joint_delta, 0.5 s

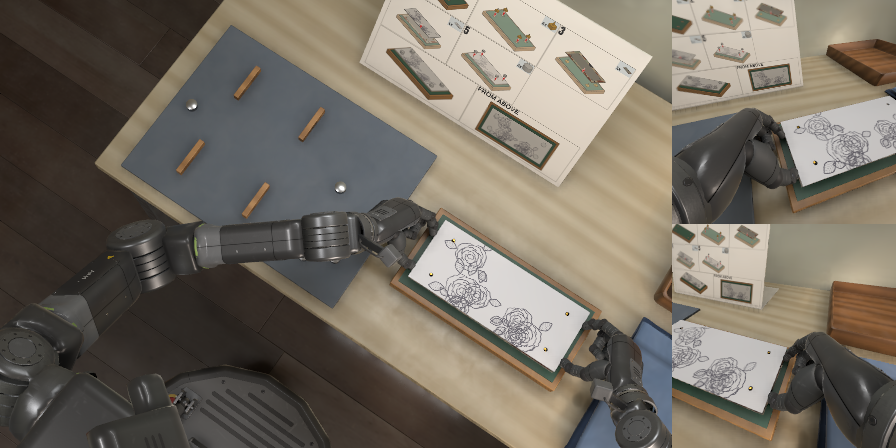R joints 55 65 -58 71 116 -45 -7, 554 -397 55, -1 57 -82, 100 2 1, 37, tips 15 12 124, 15 83 125, 6 43 74, -10 40 66, -21 39 60. L joints 47 8 -51 90 23 -64 70, 546 -100 56, 2 -56 -83, -100 -3 -1, 34, tips 12 -13 125, 15 -80 125, 6 -44 73, -10 -41 65, -22 -40 58. Torso joints 268. Base. Camera 165 -166 1498, 22 14 -97, 57 -82 1

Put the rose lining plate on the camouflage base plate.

R497497501499502502497499t502500500i501499500m500500500r500499500l500500500 L498498499496499505500501t502501500i500500500m500500500r500500500l500500501 B500500500
